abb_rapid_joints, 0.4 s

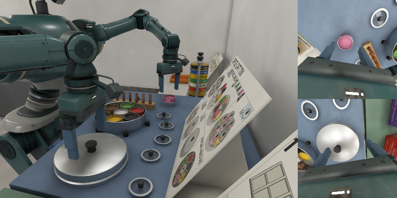R joints 103 73 -99 127 -85 91 -126, 348 -288 112, -1 0 -100, 0 -100 0, 110. L joints 116 45 -124 105 104 -71 6, 456 223 85, 1 -1 -100, -72 -69 0, 72. Torso joints 378. Base. Camera 587 -636 365, -24 90 -36, 97 26 0
T_ROB_R: MoveAbsJ [103.1,73.0,-99.1,127.3,-84.5,90.6,-125.9], vmax, fine, tool0;
T_ROB_R: g_MoveTo 110.0;
T_ROB_L: MoveAbsJ [115.8,45.0,-124.1,104.7,104.1,-70.8,5.8], vmax, fine, tool0;
T_ROB_L: g_MoveTo 72.2;
Set_torso [378.5];
Set_base [0.0,0.0,0.0];

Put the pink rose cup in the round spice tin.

T_ROB_L: MoveAbsJ [115.2,46.7,-125.3,105.3,102.5,-69.6,10.5], vmax, fine, tool0;
Set_base [-0.1,-0.1,0.0];
